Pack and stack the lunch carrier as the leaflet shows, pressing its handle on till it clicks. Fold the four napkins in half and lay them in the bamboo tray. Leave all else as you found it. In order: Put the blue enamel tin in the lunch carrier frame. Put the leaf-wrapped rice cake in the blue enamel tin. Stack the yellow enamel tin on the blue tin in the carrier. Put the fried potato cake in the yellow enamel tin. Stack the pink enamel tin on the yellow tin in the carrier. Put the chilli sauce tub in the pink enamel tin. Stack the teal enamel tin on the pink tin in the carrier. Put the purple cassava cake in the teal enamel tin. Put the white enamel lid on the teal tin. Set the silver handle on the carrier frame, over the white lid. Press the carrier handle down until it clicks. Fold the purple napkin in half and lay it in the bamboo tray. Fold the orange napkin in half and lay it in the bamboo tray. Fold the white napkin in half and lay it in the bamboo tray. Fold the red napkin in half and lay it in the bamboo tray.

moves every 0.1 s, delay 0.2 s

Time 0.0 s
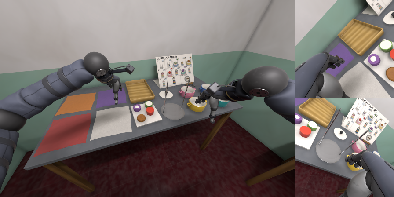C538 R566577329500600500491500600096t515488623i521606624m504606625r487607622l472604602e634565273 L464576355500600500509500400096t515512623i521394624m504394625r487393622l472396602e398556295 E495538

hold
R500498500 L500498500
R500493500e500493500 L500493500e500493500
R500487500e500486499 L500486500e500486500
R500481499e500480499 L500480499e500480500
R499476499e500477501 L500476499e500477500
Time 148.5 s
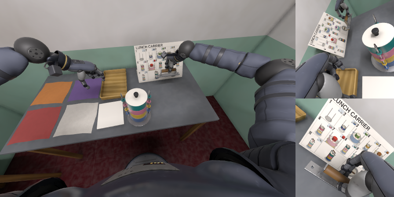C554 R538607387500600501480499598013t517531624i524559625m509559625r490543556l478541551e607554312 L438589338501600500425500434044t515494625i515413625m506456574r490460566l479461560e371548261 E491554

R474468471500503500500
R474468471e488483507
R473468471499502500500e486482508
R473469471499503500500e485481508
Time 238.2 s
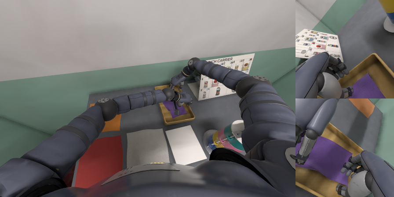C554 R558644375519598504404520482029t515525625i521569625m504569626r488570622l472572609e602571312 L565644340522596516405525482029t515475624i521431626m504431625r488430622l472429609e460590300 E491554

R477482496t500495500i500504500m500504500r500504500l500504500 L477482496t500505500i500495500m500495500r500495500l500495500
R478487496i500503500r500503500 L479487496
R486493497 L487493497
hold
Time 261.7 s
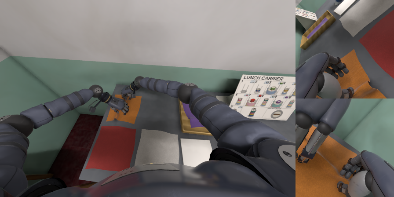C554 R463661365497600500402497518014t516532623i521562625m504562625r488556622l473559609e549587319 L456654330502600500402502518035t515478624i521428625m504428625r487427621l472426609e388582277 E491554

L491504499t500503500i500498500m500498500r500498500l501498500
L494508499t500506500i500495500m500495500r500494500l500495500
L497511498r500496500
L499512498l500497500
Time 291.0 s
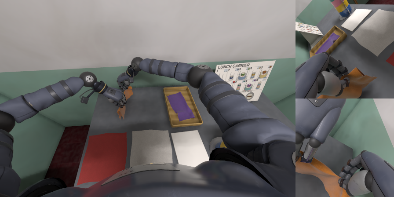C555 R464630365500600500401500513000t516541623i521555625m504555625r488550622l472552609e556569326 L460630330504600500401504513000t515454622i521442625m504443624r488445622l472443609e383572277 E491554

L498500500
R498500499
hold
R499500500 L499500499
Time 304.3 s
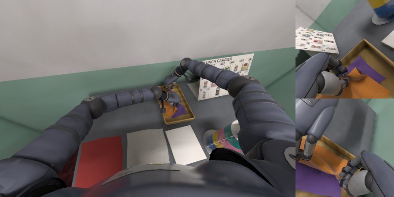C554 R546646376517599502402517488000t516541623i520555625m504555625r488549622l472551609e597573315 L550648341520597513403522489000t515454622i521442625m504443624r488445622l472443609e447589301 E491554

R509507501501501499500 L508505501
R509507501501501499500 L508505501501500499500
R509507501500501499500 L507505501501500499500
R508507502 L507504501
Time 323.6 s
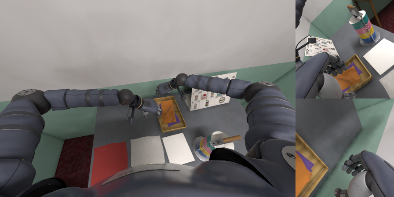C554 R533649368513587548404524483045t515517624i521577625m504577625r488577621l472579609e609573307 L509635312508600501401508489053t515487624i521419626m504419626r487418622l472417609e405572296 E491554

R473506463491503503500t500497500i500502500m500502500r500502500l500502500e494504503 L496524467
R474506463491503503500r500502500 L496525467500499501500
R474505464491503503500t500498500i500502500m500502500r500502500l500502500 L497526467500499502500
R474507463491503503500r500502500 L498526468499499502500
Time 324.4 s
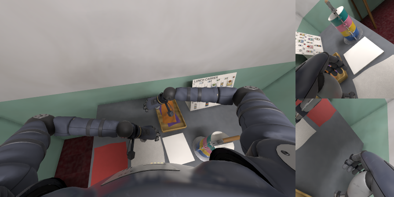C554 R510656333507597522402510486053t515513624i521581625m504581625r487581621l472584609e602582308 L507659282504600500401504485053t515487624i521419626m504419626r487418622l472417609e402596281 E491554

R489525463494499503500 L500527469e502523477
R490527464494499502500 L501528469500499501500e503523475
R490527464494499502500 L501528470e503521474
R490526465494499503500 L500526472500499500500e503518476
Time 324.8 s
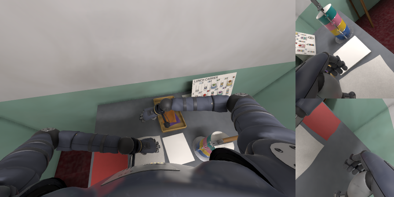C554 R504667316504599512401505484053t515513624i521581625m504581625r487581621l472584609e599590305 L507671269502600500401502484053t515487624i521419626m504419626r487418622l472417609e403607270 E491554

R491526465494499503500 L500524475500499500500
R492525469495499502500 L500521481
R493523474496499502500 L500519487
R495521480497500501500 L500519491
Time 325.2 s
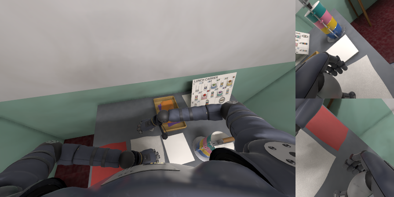C554 R501677303500600504401501483053t515513624i521581625m504581625r487581621l472584609e597597302 L507680259502600500401502483053t515487624i521419626m504419626r487418622l472417609e404612263 E491554

R497520486498500501500 L500518493
R497520490 L500518494500499501500
R498521493 L501518495
R499521494 L501518496500500500500
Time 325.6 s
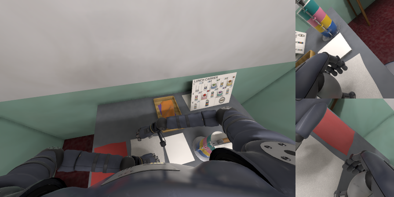C554 R498688294498600500402498482053t515513624i521581625m504581625r487581621l472584609e593605297 L507690255502600500402502482053t515487624i521419626m504419626r487418622l472417609e406617256 E491554

R500520495 L500516497
R500517496 L500514499
R499514498 L500513499
R500513500 L500512499
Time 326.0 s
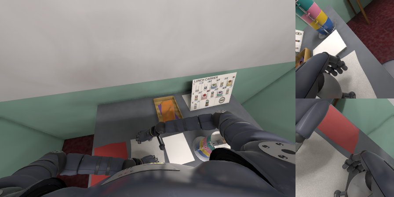C554 R498696292498600500402498482053t515513624i521581625m504581625r487581621l472584609e591608296 L507696253501600500402501482053t515487624i521419626m504419626r487418622l472417609e408619254 E491554

R501513500 L500511499
R500511500 L500509500
R500509499 L500507500
R500506500 L500506500
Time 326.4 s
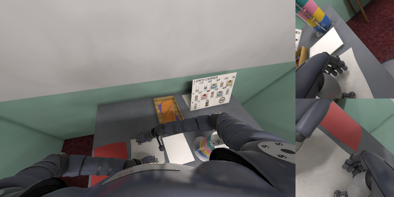C554 R498702292498600500402498482053t515513624i521581625m504581625r487581621l472584609e588610295 L507702253502600500402502482053t515487624i521419626m504419626r487418622l472417609e410620253 E491554

R500504500 L500504500
R500503500 L500503500
R500503500 L500503500
hold
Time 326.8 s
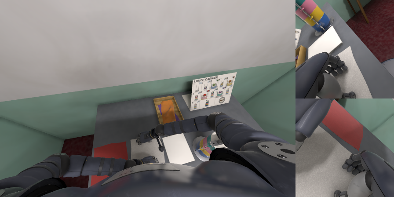C554 R498704292498600500402498482053t515513624i521581625m504581625r487581621l472584609e587610295 L507704253502600500402502482053t515487624i521419626m504419626r487418622l472417609e410621252 E491554

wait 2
Rt500503500i500498500m500499500r500494500l501494500 Lt500496500i499502500m500501500r500506500l500506500
R500502500t501509499i500496500m500498500 Lt501490499i499505499m500503499
R500502500500500500500t500502500i500499500m500499500 Lt501484498i500508499m500505499r500505500
Rt500508500i500497500m500498500r500498500l500498500 Lt501483497i500509499m500506499r500504500l500503500
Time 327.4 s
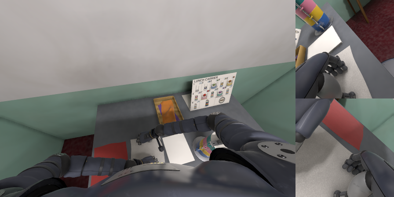C554 R498704292498600500402499482053t515513624i521581625m504581625r487580621l472583609e586610295 L507704253502600500402502482053t515487624i521419626m504419626r487420622l472418609e411621252 E491554

R499501499t501513499i500495500m500497500l500498500 Lt501487497i500508499m500506499r500504500l500504500
Rt501519497i500492499m500495499r500499500 Lt499508502i500499501m500502501r500501500l500500501
Rt501520497i500492499m500495499r500498500l500498500 Lr500499500l500499500
Rt501512498m500495499r500495500l500496500 L499500500500500499500t499509503i500497501m500498501r501500500l501500500
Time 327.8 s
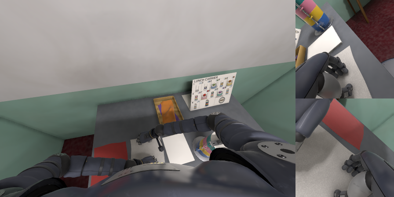C554 R498704292499600500402499482048t515515624i521577625m504579625r487575621l473577609e586611295 L507704253501600500402501482026t516468621i521429624m504426624r487426622l472424609e410621252 E491554

Rt499493502i500502501m500501501r500497500l500497500 Lt500503501m500501500r500501500l500501500
Rt499496502i500499501m500500501r500496500l500496500 Lt500499500i500503500m500503500r500503500l500503500
Rt499492502i500501501m500498501r500500501l500499500 Lt500496499m500502499r500506500l500506500
Rt500500501i500499500m500499500r500497500l500497500 Lt501490498i500506499m500503499
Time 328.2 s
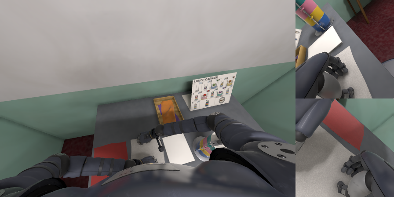C554 R498705292499600500402499482026t516531622i521570624m504573624r487571621l473574609e586611295 L507704253502600500402502482036t515478624i521426626m504426625r488427622l473424609e410621252 E491554

Rt500507498i500495499m500497499r500497500l500497500 Lt501485497i500507498m500503499r500504500l500504500
Rt501514496i500491498m500496499 Lt501485496i500508498m500504499
R500501500500500501500m500496499r500498500l500498500 Lt501489497i500506499m500504499r500502500l500502500
Rt499490503i500503501m500498501r500502500l500502500 Lt499512503i500496502m500500501r500497500l500497500
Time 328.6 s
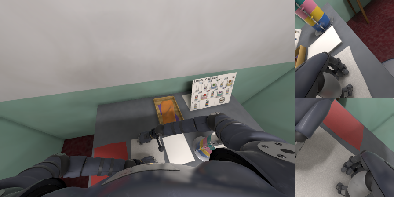C554 R498704292499600500402499483026t516530623i521570625m504573625r488569622l473570609e586611295 L507704253502600500402502482023t516469623i521433624m504429624r488432622l473430609e410621252 E491554

Lr500497500l500497500
Rt499486503
Rt500490501 Li500498500
Rt500491501
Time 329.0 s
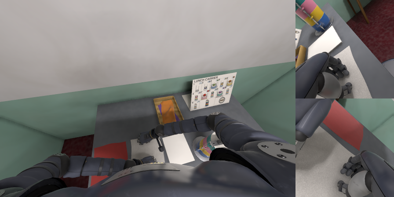C554 R498704292498600500402498482021t515532623i521567625m504569625r488569622l472571609e586611295 L507704253502600500402502482023t515471624i521433625m504431625r488431622l472429609e410621252 E491554

Rt500492501 Lt500503500
R502499500t500492501 L500498500
R502495500500501500500 L500494500500501500500
R502492500t500489501i500505500m500505500r500505500l500505500 L500492500t500506500i500495500m500495500r500495500l500495500
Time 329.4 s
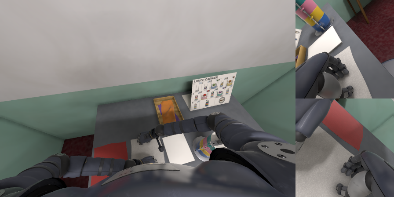C554 R498704292498600500402498482028t515526624i521569625m504569625r487570622l472571609e587610295 L507704253502600500402502482029t515475624i521431625m504431625r488430622l472428609e410621252 E491554

R504492500500501500500t500496500 L500493499500501500500t500505500
R505495501500502500500t500495500i500508500m500508500r500508500l500509500 L498494499500502500500t500507500i500492500m500492500r500492500l500492500
R505497501500502500500i500507500m500507500r500506500 L496496500500503500500t500506500i500493500m500493500r500493500l500493500
R505498501500502500500t500496500i500507500m500507500r500507500l500507500 L497498500t500506500i500493500m500493500r500493500l500493500
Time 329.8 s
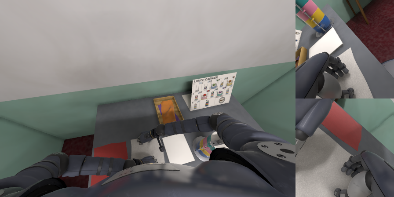C554 R499702292498600500401498484042t515516625i521573625m504573625r487573622l472575609e589610294 L507701253502600500401502484038t515480624i521427625m504427625r488427622l472425609e409620253 E491554

R504499500t500497500i500505500r500505500 L500500500t500505500i500495500r500495500
R503500500t500495500i500505500m500505500r500506500l500505500 L502500500t500506500i500494500m500495500r500495500l500495500e503500505
R503500500i500504500 L503500500i500496500r500496500e504500505
R503500500t500494500i500505500m500506500r500505500l501503500 L503500501t500506500i500495500m500494500r500495500l501497500
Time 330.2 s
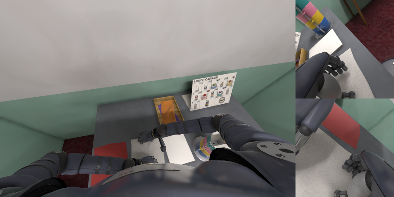C554 R501701292498600500401498486053t515513625i521581625m504581626r487581622l472584610e592609293 L506700253502600500401502486053t515487624i521419625m504419625r488418622l472416610e408619255 E491554

R503500500m500504500l501502500 L504500500500500501500m500496500l501498500
R503500500t500494500i500505500m500505500r500505500l500505499 L504500500t500505500i500495500m500495500r500495500l500496499
R503500501t500496500 L503500500l500496499
R503500501t500495500i500505500m500505500r500505500l500505498 L502500501t501505500i500495500m500495500r500495500l500495498
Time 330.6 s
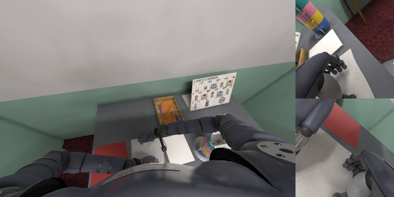C554 R502701292498600500401498486066t515506625i521587625m504587626r487588622l473589609e593609293 L508700253502600500401502486066t514494624i521413626m504413625r488413622l473411609e410619256 E491554

R503500501 L503500501r500496500
R503500500t500495500i500505500m500505500r500505500l499506498 L503500501t500506500i500495500m500495500r500495500l500494498
R503500500i500504500m500504500l499505498 L503500500t500504500r500496500
R503500500t500495500i500505500m500505500r500505500l499506497 L503500500t500505500i500495500m500495500r500495500l499494497
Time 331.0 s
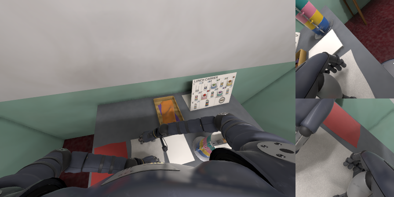C554 R503701293498600500401498486076t515502625i521592625m504592626r487593622l473592608e593608293 L509700253501600500401501486075t515498624i521408626m504408625r488407622l473408608e411620257 E491554

R503500501 L504500500
R503500501t500495500i500505500m500505500r500505500l500504498 L503500500t500505500i500495500m500494500r500495500l500496498
R503500501l501502499 L503500500l500499500
R503500500t500495499i500505499m500506500r500506500l500503499 L503500501t500505499i500496499m500495500r500495500l500498499
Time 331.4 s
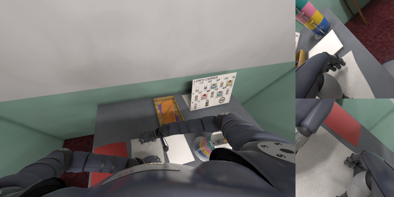C554 R505701293498600500401498486087t515496625i521598625m504597626r487598622l472598605e594608293 L510701253501600500401501486087t515504624i521402626m504403625r487402622l472402605e412620257 E491554

R504500500l500503499 L503500501l500498499
R504500500t500496499i500504499m500505500r500505500l500504498 L503500501t500504499i500496499m500496500r500495500l500496498
R503500500 L503500500
R503501500l500502499 L503500500
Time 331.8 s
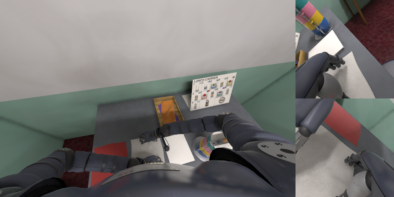C554 R506701293498600500401498486096t515491624i521603625m504604626r487604622l472602603e595607293 L511701254501600500401501486096t515509624i521397625m504397625r487396622l472400605e413621257 E491554

R503502500 L503502500
R502504501 L503504500
R502506501 L502506500
R501506500 L501506500
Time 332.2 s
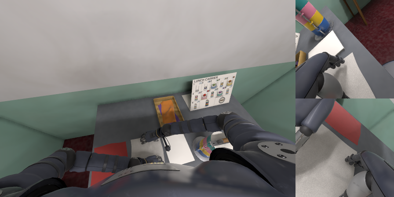C554 R508701293498600500401498486096t515488623i521606624m504606626r487607622l472604602e596606294 L513701254502600500401502486096t515512623i521394624m504394625r487393622l472396602e415621257 E491554

R500506499 L501506500
R500505499 L500505500
R501505500 L500504500
L500503500
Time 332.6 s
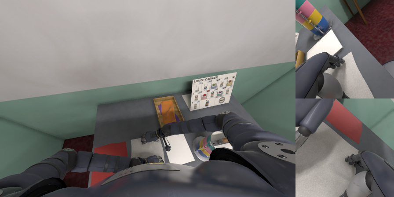C554 R508704293498600500401498486096t515488623i521606624m504606626r487607622l472604602e594607294 L513704254501600500401501486096t515512623i521394624m504394625r487393622l472396602e416622257 E491554

hold
R500502500 Lm501499500
L500501500500500500500
Rm500500499 Lm501499500
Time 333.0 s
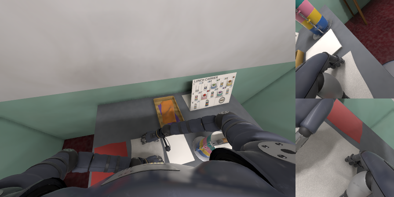C554 R508705293498600500401498486096t515488623i521606624m504606626r487607622l472604602e594607294 L513705254502600500401502486096t515512623i521394624m504394625r487393622l472396602e416622257 E491554

hold
Rt500504501i500498501m500499500r500494500l500496502 L499501500t500496501i500502500m500501500r500507500l500504502
R499502500t500511503i500494502m500497501r500493500 L498501499t500490503i500505502m500503501
Rt500518504i500491502m500495501l500497502 Lt500480504i499511503m500509501r500507500l500504502
R498502499t500521505i500490503m500492501r500496499l500497502 L498501500t500484504i500508503r500505500l500502501
